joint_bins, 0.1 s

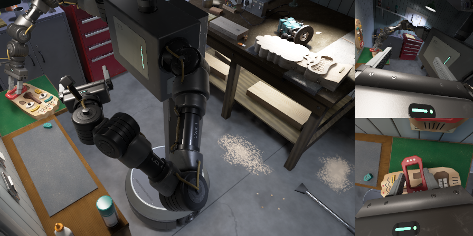R joints 83 73 -115 89 -28 1 -95, 538 -535 126, 47 18 -87, 36 -93 0, 49. L joints 55 47 -21 126 -50 47 -83, 359 130 549, -35 -94 -7, -93 34 12, 110. Torso joints 817. Base. Camera 534 790 1056, -42 -53 -74, -79 61 0

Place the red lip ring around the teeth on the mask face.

124 129 128 117 131 138 123 91 128 128 128 128 128 128 128 255 128 128 128 128
